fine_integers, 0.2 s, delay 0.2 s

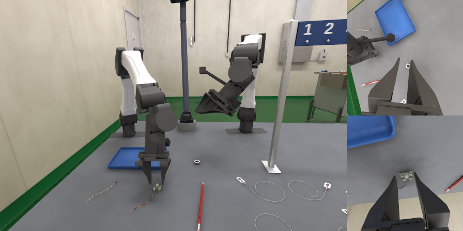R 453 -124 19, 44 -4 -90, 7 100 0, 34. L 295 25 190, -5 -63 -78, -69 58 -42, 21. Camera 900 -64 369, -95 0 -31, 1 100 -3
45269,-12409,1899,992,26828,-293,3445,29461,2481,18952,9893,-25254,8597,2100

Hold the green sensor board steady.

45471,-12354,1364,1165,26819,-335,3443,29447,2499,18934,9891,-25256,8591,2118
